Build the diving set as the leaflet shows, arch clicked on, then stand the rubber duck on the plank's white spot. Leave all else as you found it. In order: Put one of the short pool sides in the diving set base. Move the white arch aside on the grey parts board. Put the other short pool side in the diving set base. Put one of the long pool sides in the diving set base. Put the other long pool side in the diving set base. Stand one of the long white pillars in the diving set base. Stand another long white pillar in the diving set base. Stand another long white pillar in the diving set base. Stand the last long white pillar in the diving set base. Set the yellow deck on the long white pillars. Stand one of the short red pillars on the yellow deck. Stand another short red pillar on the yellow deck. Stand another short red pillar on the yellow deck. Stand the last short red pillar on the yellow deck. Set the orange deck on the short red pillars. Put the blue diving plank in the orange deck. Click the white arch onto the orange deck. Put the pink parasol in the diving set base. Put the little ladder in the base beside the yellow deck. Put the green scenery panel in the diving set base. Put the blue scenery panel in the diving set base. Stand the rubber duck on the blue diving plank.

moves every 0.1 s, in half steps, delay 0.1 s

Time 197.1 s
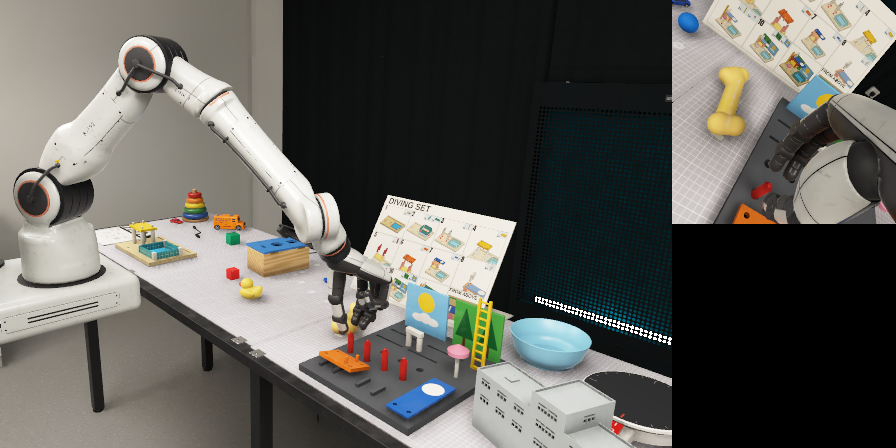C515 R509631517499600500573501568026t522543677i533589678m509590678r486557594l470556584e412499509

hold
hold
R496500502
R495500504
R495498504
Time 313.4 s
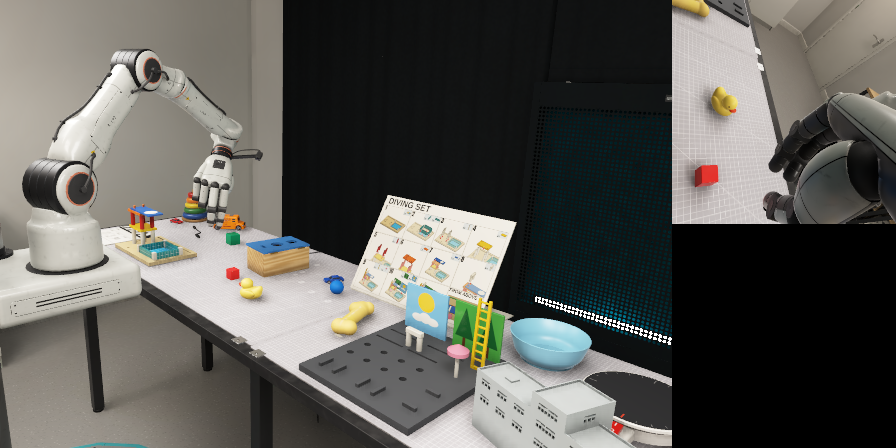C515 R413608643484598493512495401024t522544676i534589678m509589678r486557593l470555584e373501598

R582506425501462503500i500501500
R581506427502462501500
R581506427502464501500
R582506428503464502500
R583506426503462502500
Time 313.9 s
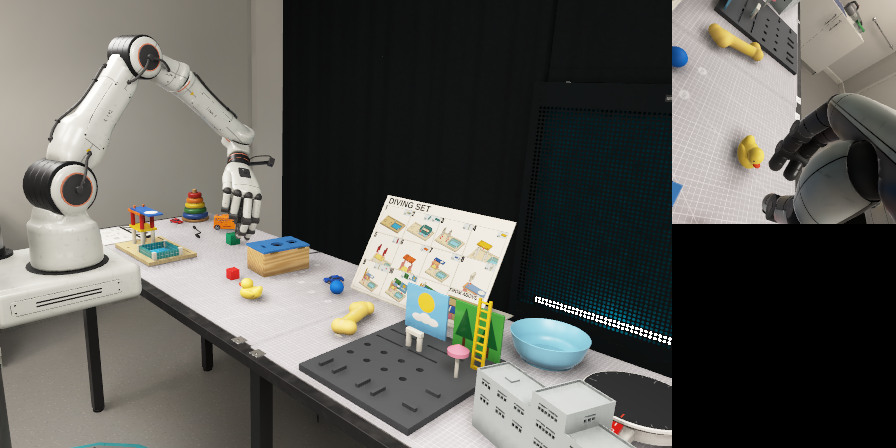C515 R435611624482598489546499411027t521542677i534591678m509591678r486557594l470555584e377493587

R578504428504462500500
R581504427504462500500
R581506427506464501500
R580506429506464501500
R579506426507462500500
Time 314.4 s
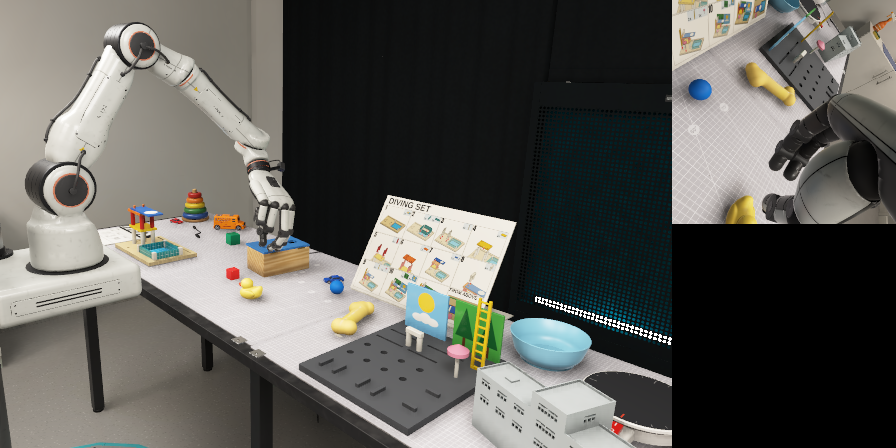C515 R457613604481597488574507433027t521542677i534591678m509591678r486557594l470555584e380488574

R579506426505462499500
R578506428505464499500
R578506428508464498500
R580506424508464498500
R581504423507464497500
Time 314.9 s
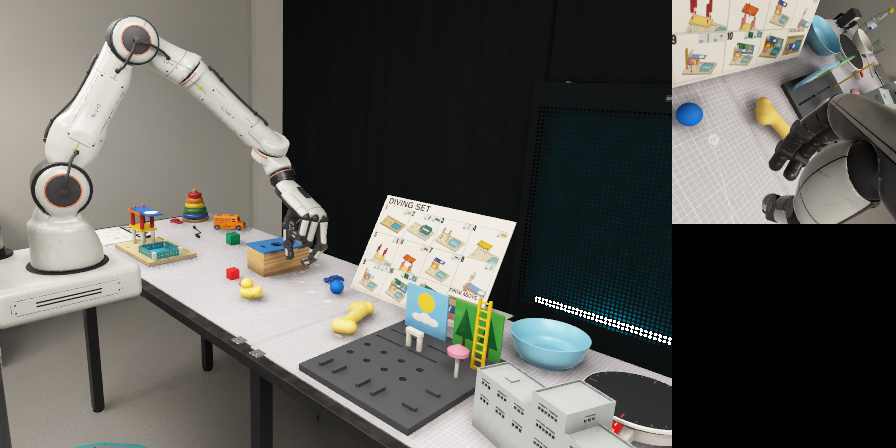C515 R478616585482598488592513463027t521542677i534591678m509591678r486557594l470555584e384486562

R582506425507464497500
R578506428508464498500
R573506432508466495500
R564504440508472495500
R559502444508474495500
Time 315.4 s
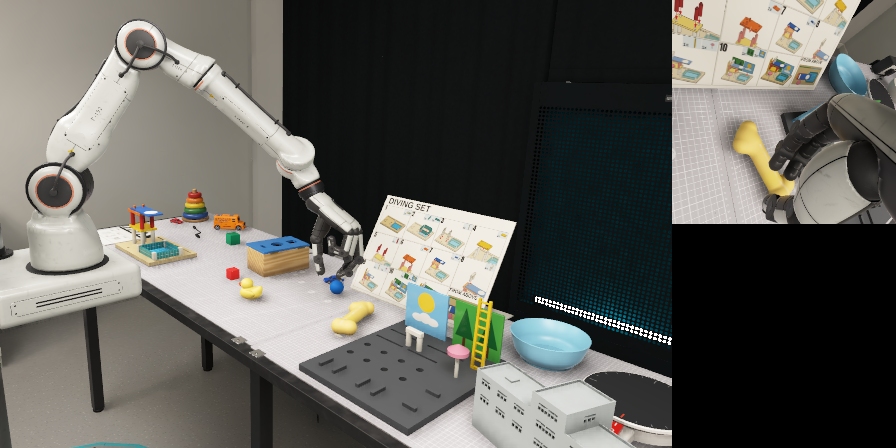C515 R499618566485598489599514496027t521542677i534591678m509591678r486557594l470555584e393488553

R556502449506476494500
R551502454506476494500
R548502454505476496500
R549502453506478494500
R551502454509478493500
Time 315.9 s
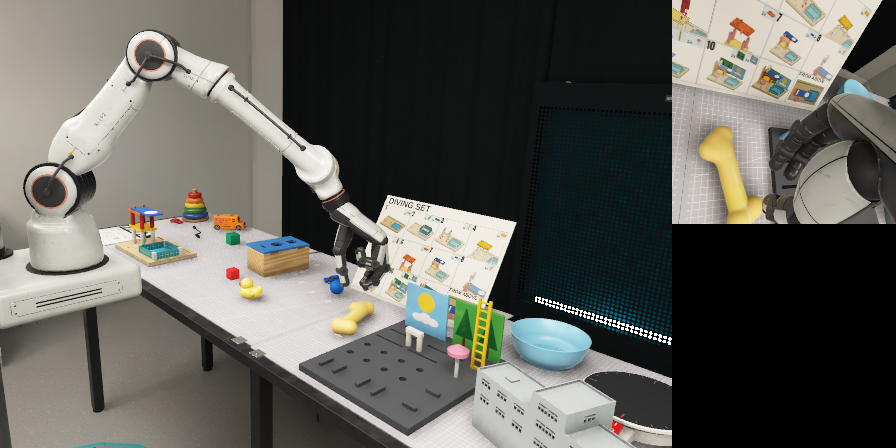C515 R514620553490599490597512520027t521542677i534591678m509591678r486557594l470555584e402494545

R551502454509476493500
R557502448509472493500
R564504440509470493500
R568504436509468493500
R568504436510468494500
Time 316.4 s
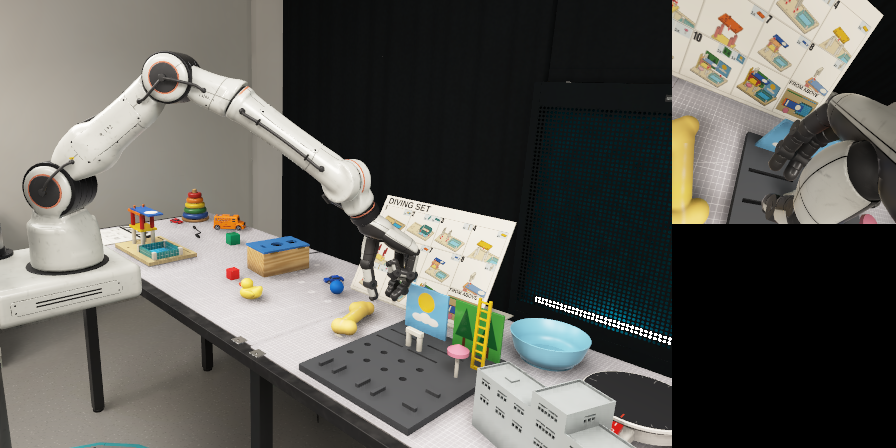C515 R530621538495600494589507545027t521542677i534591678m509591678r486557594l470555584e413505535

R564508440510472494500
R555516447509476493500
R541524459506480494500
R518530481
R505528496
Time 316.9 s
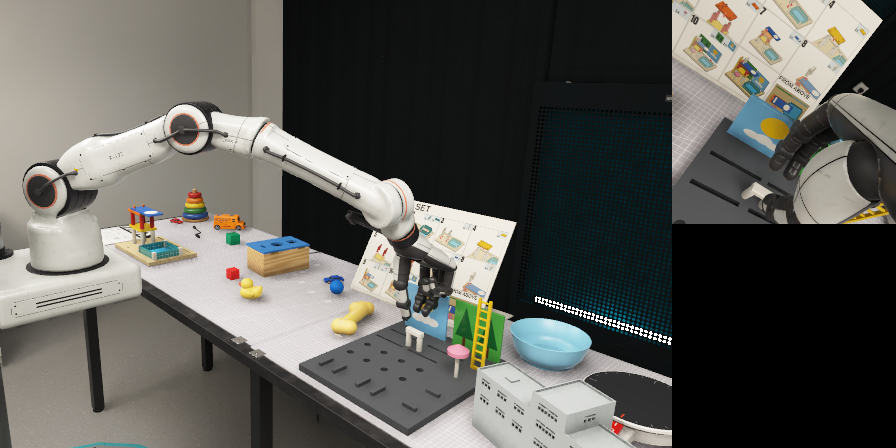C515 R545626525499600499576502565027t521542677i534591678m509591678r486557594l470555584e427528524

R499512502
hold
hold
R498498499501500498500
R498500499
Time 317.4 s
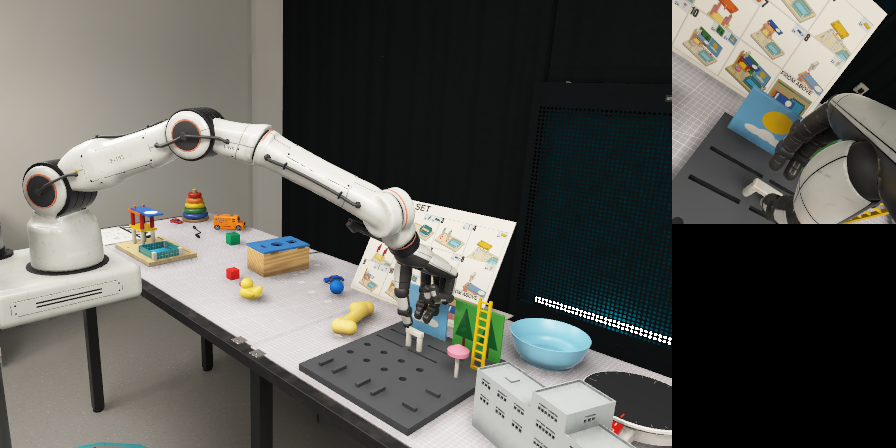C515 R545629525499600500576501564027t521542677i534591678m509591678r486557594l470555584e428531523

R498506499
R498514499498502499500
R498520499
R497522501
R498524499
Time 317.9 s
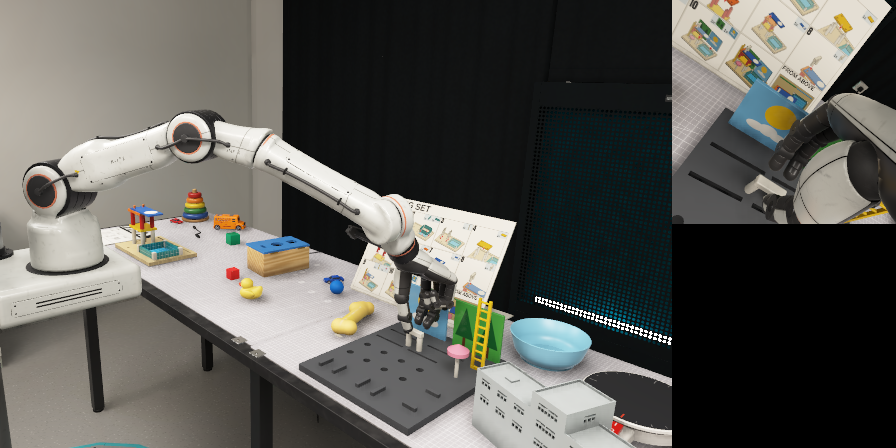C515 R545633525500600499577501564027t521542677i534591678m509591678r486557594l470555584e428533523

R498520499
R497512501
hold
hold
Rt500503500i500497500m500498500
Rt500506500i500494500m500495500
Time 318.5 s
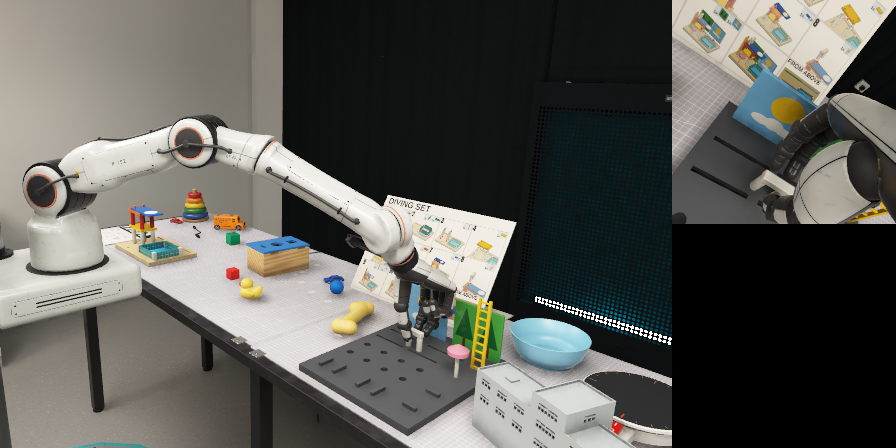C515 R545637525500600499577500564027t521542677i534591678m509591678r486557594l470555584e429535522

Rt500506500i500494500
Rt500505500i500494500m500495500
Rt500505500i500494500m500495500
Rt500505500i500494500m500495500
Rt500502500i500493500m500495500
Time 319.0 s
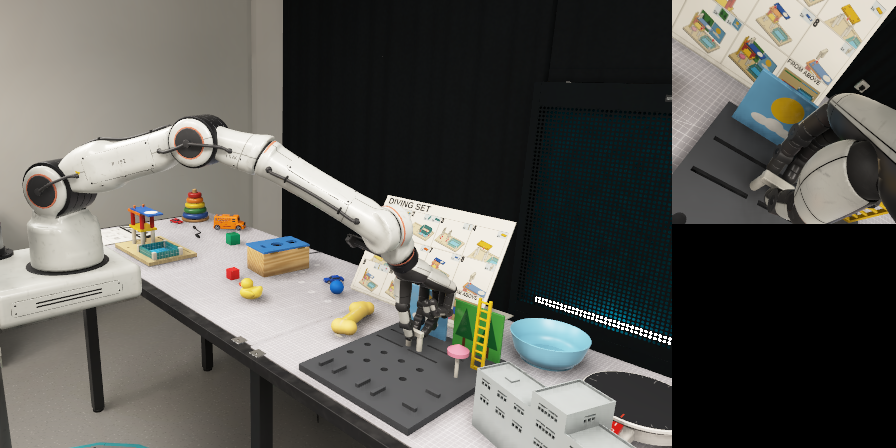C515 R545637525500600499577500564012t522550677i534582679m509584678r486557594l470555584e429535522

Rt500505498i499497498m500499499
Rt501515495i498493497m500495497r500501497l500500497
Rt502525491i497491495m499492495r500500496l501500496
Rt503526491i497488496m499489495r500500496l501501496
R498486499i497487495r500500496l501501496
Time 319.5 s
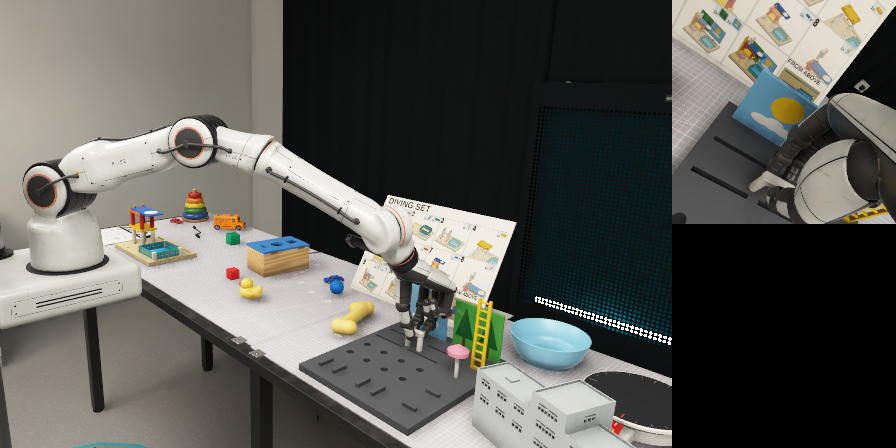C515 R545637525500600499577500564008t521552676i534580678m509582677r486558591l470556582e429535522

R498474499r500500496l501501496
R496466500t503524491r500501496
R495470501r500501496l500501497
R497480501
Rr499501496l500501497
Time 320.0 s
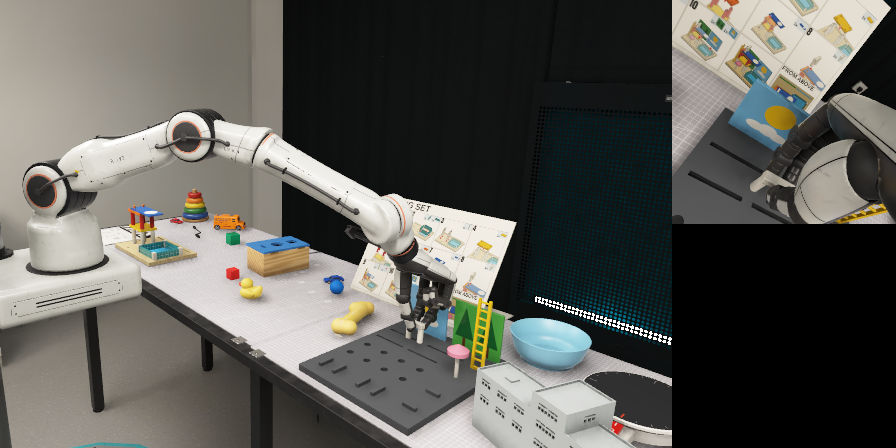C515 R545632525500600499577500564007t521553676i533580678m509582677r486558585l470557576e428532523

hold
Rr499501497l500501498
hold
Rr500502498l500501499
hold
R495498501
hold
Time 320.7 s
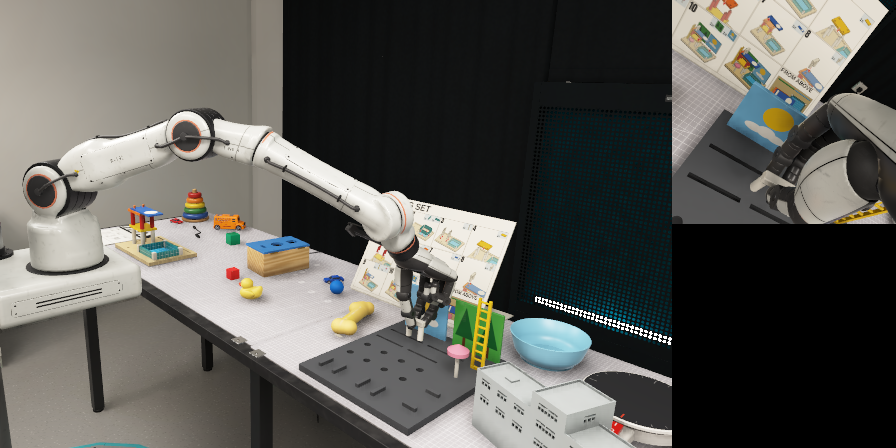C515 R545631525500600499577500564007t521553676i533580678m509582677r486560580l469559573e428532523

hold
hold
R497478501
R495458504
R481438517500498500500
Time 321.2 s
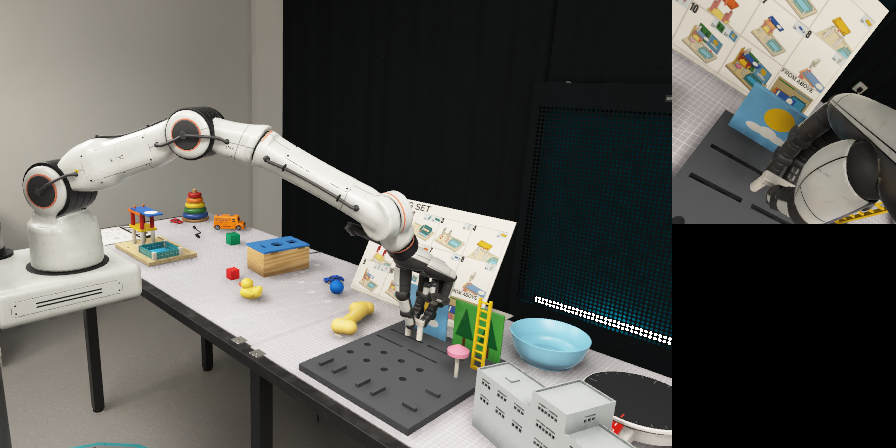C515 R545630525500600499577500564007t521553676i533580678m509582677r486560580l469559572e428530523

R460434532500494500500
R437448551500488500500
R422474565500484500500
R412488573501484503500
R412488573501484503500
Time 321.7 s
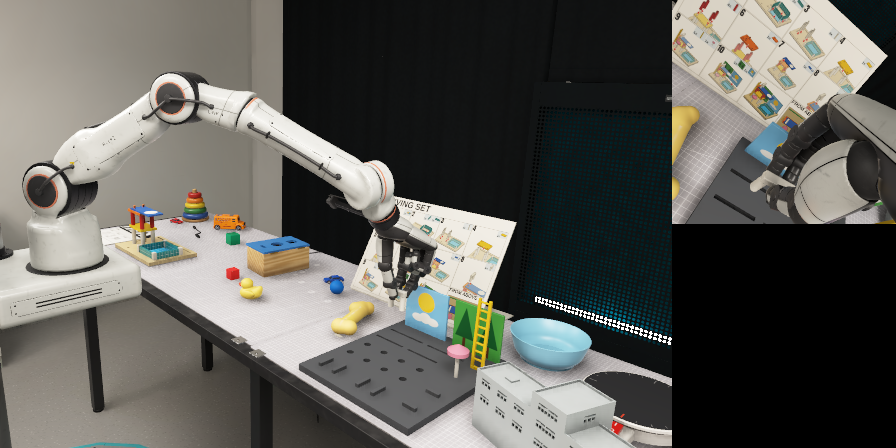C515 R533617535502600499572499570007t521553676i533580678m509582677r486560580l469559572e418512528

R413488572501482503500
R412488573502480504500
R412488573502482504500
R415488573501482503500
R414488574501482503500
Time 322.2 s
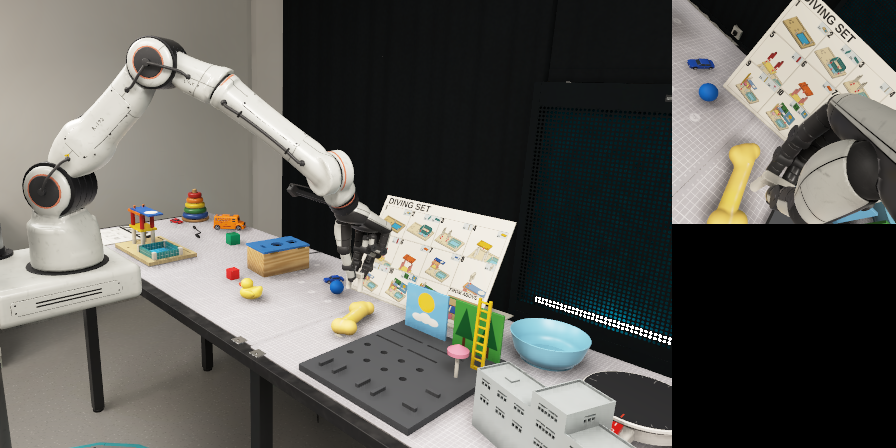C515 R509614555501600500560500580007t521553676i533580678m509582677r486560580l469559572e405496536

R412488573502482504500
R411488575502480504500
R412488573501480503500
R412488573501482503500
R412488573503482502500
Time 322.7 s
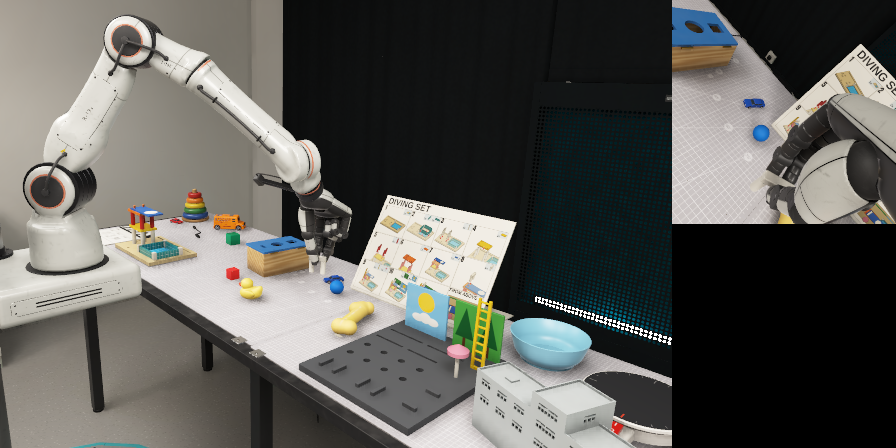C515 R486611576501600499545500589007t521553676i533580678m509582677r486560580l469559572e391487543

R412488573503480502500
R412488573501480503500
R414488574501480503500
R415488573502482504500
R415488573502482504500
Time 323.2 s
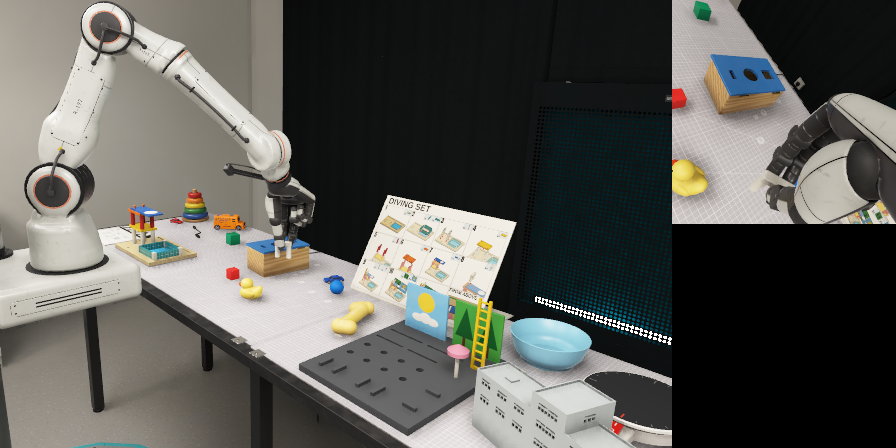C515 R463608596501600500529500596007t521553676i533580678m509582677r486560580l469559572e378481547

R412488573503480502500
R411490575503480502500
R413490572502480501500
R413488572502482501500
R412486573502482504500
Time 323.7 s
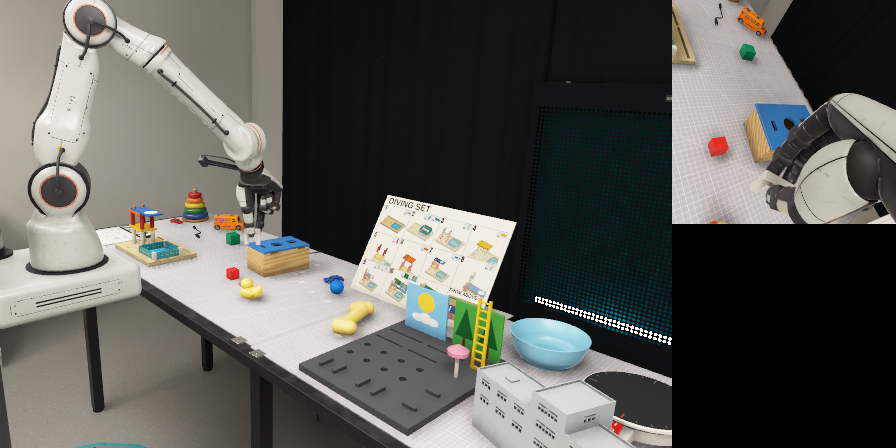C515 R440606616501600500511500599007t521553676i533580678m509582677r486560580l469559572e366478550

R415488573502480504500
R416488571503480502500
R414488570503482502500
R412488573503482502500
R414488574503482502500
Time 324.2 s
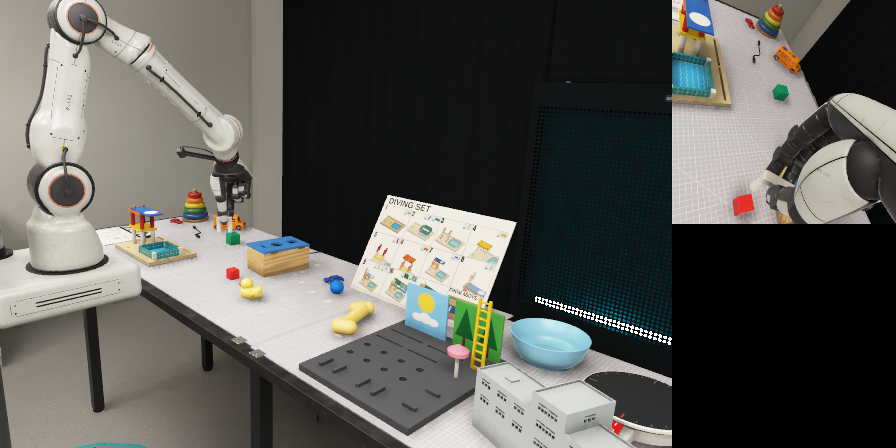C515 R416603636501600500493500600007t521553676i533580678m509582677r486560580l469559572e359477551

R416488571503482502500
R413488572502480504500
R413488572503480502500
R416488571503482502500
R415486573503482502500
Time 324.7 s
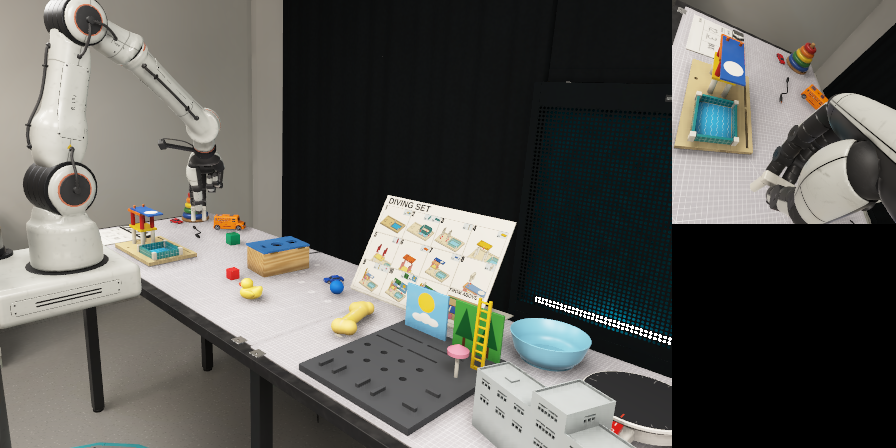C515 R393600656500600500476500597007t521553676i533580678m509582677r486560580l469559572e357477556

R415486573503482502500
R413488572503482502500
R413488572502482504500
R414488570502484504500
R413486572503482502500
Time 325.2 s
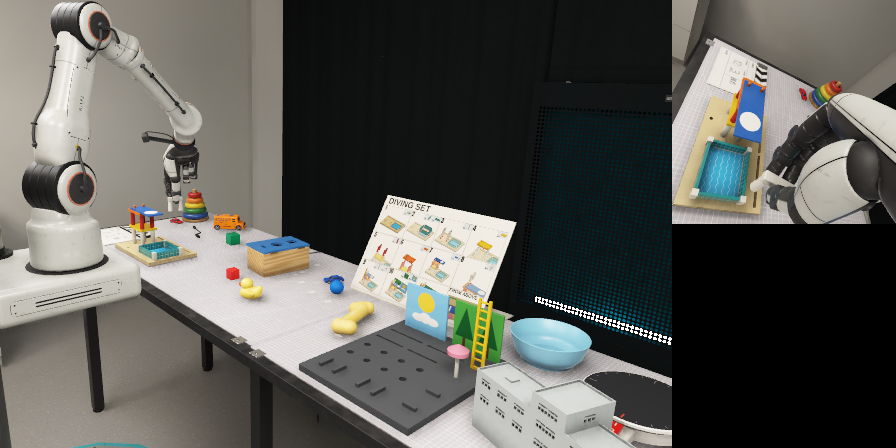C515 R370597676500600501459499591007t521553676i533580678m509582677r486560580l469559572e357479565

R413486572503482502500
R414486574503484502500
R415488573503484502500
R415488573503484502500t504523492m499488495r499501499
R418490567503484502500
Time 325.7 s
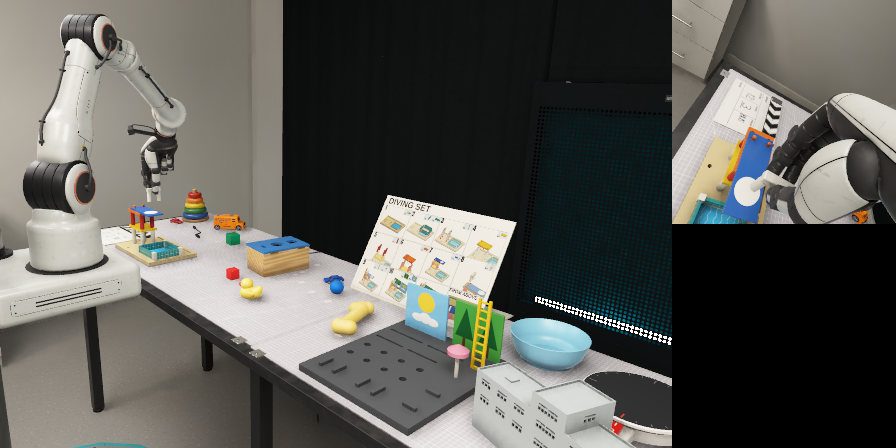C515 R347594696499600501445499584007t521553676i533580678m509582677r486560580l469559572e354484580

R430496559503486502500
R445506546503490502500
R467520527503494502500
R490528508
R500520500
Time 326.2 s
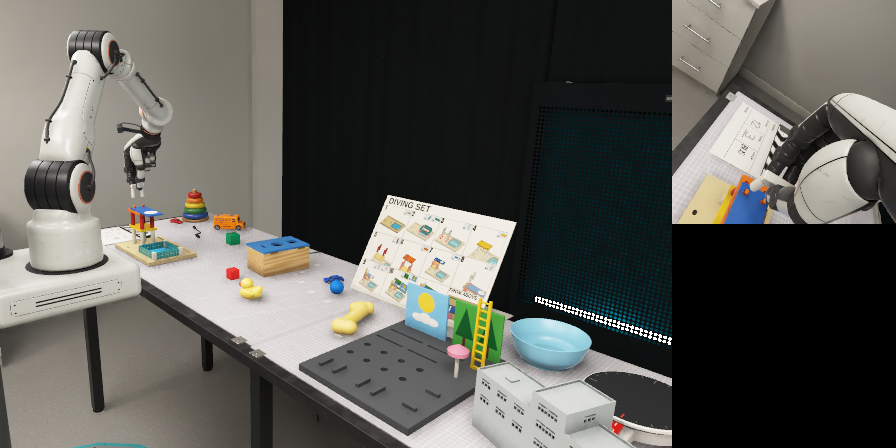C515 R330595710499600501436499577007t521552676i533580678m508581677r485561579l469559572e350491593

hold
hold
R501498498502500501500
hold
hold
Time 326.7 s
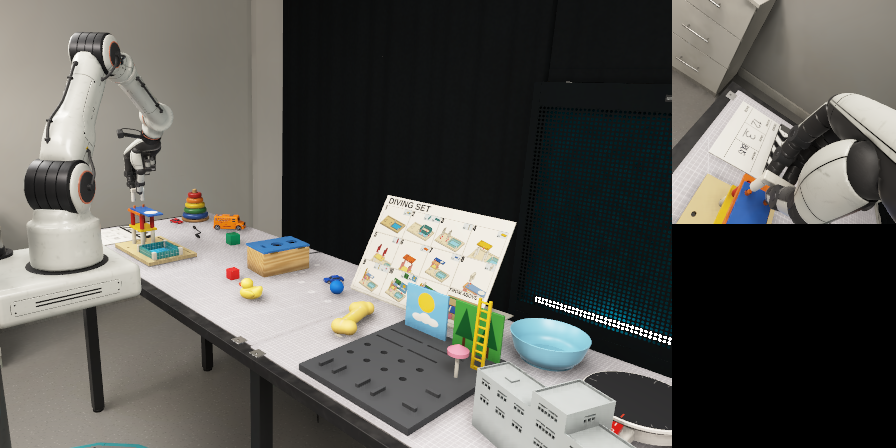C515 R330598711498600502436497577007t521552676i533580678m508581677r485561579l469559572e350492593

hold
hold
R502498497
hold
hold
R500498496
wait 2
R501502498
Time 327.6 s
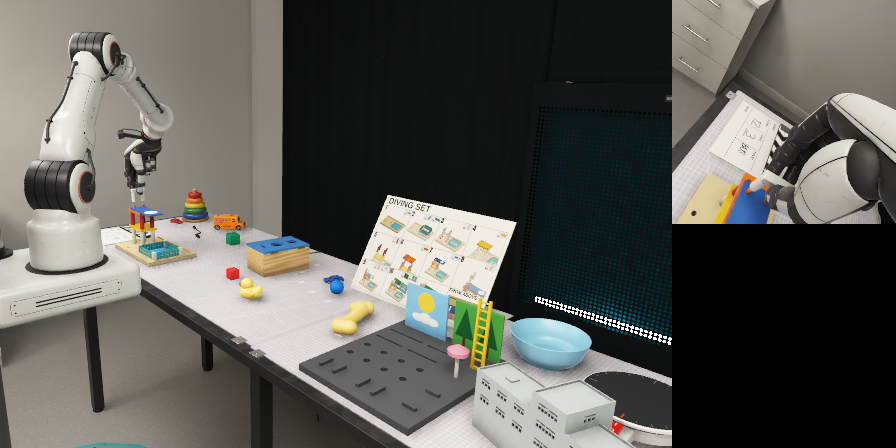C515 R330598711498600502436497577007t521552676i533580678m508581677r485561579l469559572e350492593

R501508498500498500500
R499510497
R498510499501498498500
R499506497t502523492i498487495
R499504497
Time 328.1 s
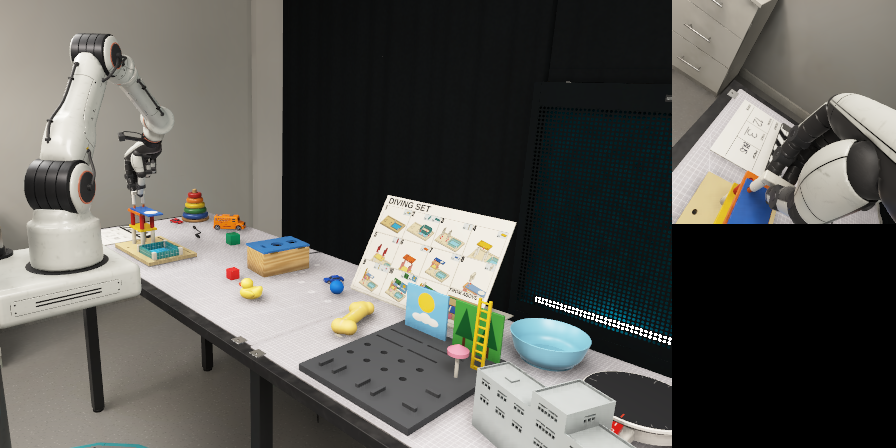C515 R330601711499600502435497576007t521552676i533580678m508581677r485561579l469559572e350493594

R501502498
R501502498
R501504498
R500506496
hold
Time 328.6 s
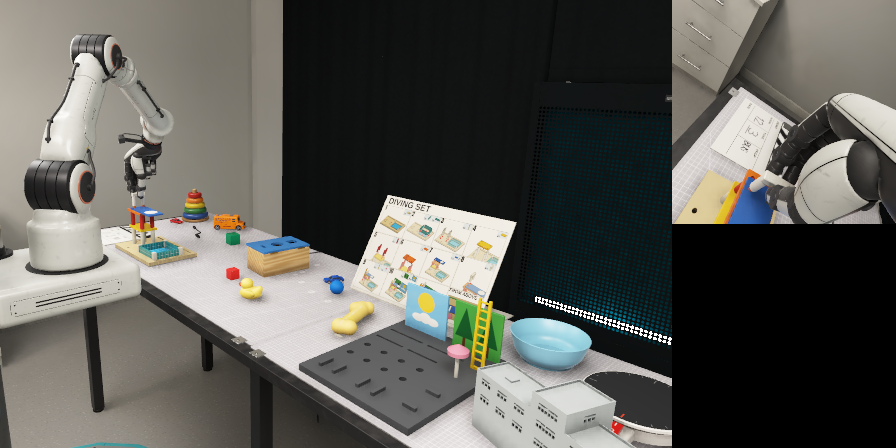C515 R330602711499600502435498576007t521552676i534580678m508581678r485561579l469559572e350493595

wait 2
R501498498
hold
R501500498
R499504497
R499506497
